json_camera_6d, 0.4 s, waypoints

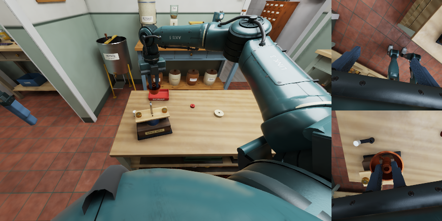R -60 -126 550, -1 70 71, 94 -24 24, 21. L -421 42 283, 0 70 72, 92 -28 27, 110. Base. Head -23 46. Camera 532, 0 -70 -72
{"right": {"position": [-0.060, -0.126, 0.550], "rotation": [-0.335, -0.672, 0.661, 0.942, -0.235, 0.239], "gripper": 0.021}, "left": {"position": [-0.421, 0.042, 0.283], "rotation": [-0.388, -0.661, 0.643, 0.922, -0.278, 0.271], "gripper": 0.110}, "base": [0.000, 0.000, 0.000], "head": [-0.398, 0.799]}

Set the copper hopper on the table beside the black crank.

{"right": {"position": [-0.056, -0.100, 0.639], "rotation": [0.198, -0.703, 0.683, 0.980, 0.147, -0.134], "gripper": 0.010}, "left": {"position": [-0.421, 0.042, 0.283], "rotation": [-0.388, -0.660, 0.643, 0.922, -0.278, 0.271], "gripper": 0.110}, "base": [0.000, 0.000, 0.000], "head": [-0.397, 0.798]}
